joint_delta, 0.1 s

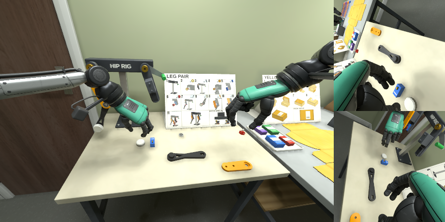R joints 63 66 -12 107 102 -97 -23, 474 -298 204, 1 0 -100, 52 85 1, 35, tips 15 22 124, 24 72 125, 7 72 125, -10 40 66, -21 39 60. L joints 122 33 -101 87 123 -60 -71, 581 26 118, 36 1 -93, 34 93 14, 35, tips 15 -22 124, 24 -72 125, 6 -72 125, -10 -40 66, -21 -39 59. Torso joints 142. Base. Camera 213 -15 404, 86 -16 -48, -16 -99 4

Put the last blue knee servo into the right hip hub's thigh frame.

R499500501500501500500499t500500500i501500500r500500500l500500500 L436385513313557471551501t500501500i500499500m500500500r500500500l500500500
